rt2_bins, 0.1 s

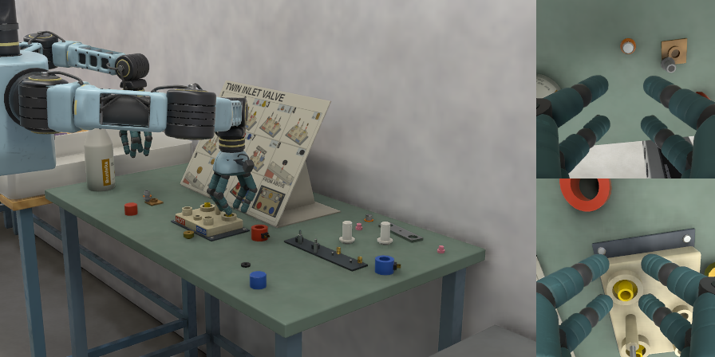R 491 -179 837, -2 -1 -100, -100 0 2, 23, tips 19 -20 131, 19 20 131, -19 19 131, -19 -19 131. L 403 199 906, 0 0 -100, 0 -100 0, 26, tips 19 21 131, 19 -21 131, -19 -21 131, -19 21 131. Base. Camera -256 -1619 1354, 49 83 -27, 86 -51 -1

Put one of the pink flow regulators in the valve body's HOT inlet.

0 128 128 131 128 128 128 201 128 128 128 128 128 128 128 128 128 128 128 128 128 128 128 128 128 128 196 128 128 128 128 128 128 128 128 128 128 128 128 128 128 128
